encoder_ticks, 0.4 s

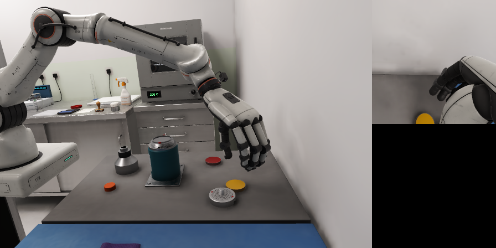R joints -2 42 72 -46 47 46, 841 -35 85, 0 0 -100, 82 -58 0, 67, tips 21 22 177, 30 111 178, 6 111 178, -18 112 173, -39 114 155. Torso joints 507. Base. Camera 823 -668 370, -19 94 -28, 98 18 -8
2025,2524,2863,1523,2584,2573,67,21,22,177,30,111,178,6,111,178,-18,112,173,-39,114,155,507,0,0,2048

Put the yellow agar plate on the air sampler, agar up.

2054,2506,2922,1618,2464,2451,67,22,22,177,30,111,178,6,112,178,-18,111,173,-39,114,155,507,0,0,2048
